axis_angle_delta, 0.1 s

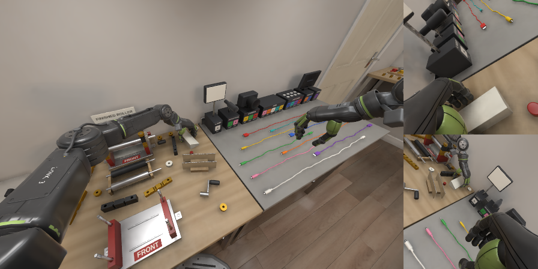R 453 -309 236, 1 0 -100, 64 77 1, 30, tips 15 24 124, 21 69 125, 4 69 125, -12 69 122, -28 71 109. L 652 122 23, 0 0 -100, -64 77 0, 62, tips 15 -9 125, 21 -86 126, 4 -85 125, -12 -86 122, -26 -84 111. Base. Camera 107 5 547, 74 6 -67, 8 -100 0

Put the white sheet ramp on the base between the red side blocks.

right position: 0.0 0.0 0.0; gripper: 3.0; thumb: 0.0 -0.1 0.0; middle: 0.0 0.0 0.0; little: 0.0 -0.1 0.0
left position: 0.0 0.0 -0.6; rotation: -0.12 -0.66 0.74 0.1; gripper: 5.5; thumb: 0.0 -0.4 0.0; index: 0.0 0.4 0.0; middle: 0.0 0.5 0.0; ring: 0.0 0.5 0.0; little: -0.1 -0.2 -0.2
base: 0.0 0.0 0.0
